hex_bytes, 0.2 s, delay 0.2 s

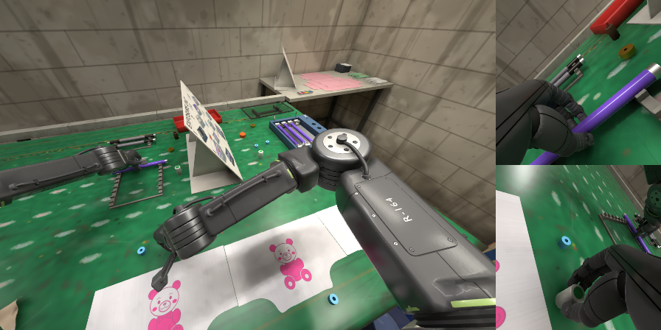R -187 443 171, -1 100 0, -87 -1 50, 16, tips 13 24 104, 20 53 105, 5 53 105, -9 34 56, -18 33 50. L -434 450 488, -9 97 24, 34 25 -90, 10, tips 13 -29 105, 19 -51 104, 3 -52 102, -8 -34 56, -18 -33 50. Base. Head 0 42. Camera 472, 0 67 74, 100 0 0

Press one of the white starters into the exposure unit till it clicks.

8058007C7800800800FFF8008008008007F97F18008008008017FF7F180A80E7ED8027F57D2800800800FFF800800800800800800800800800800800800800800800800800800800800
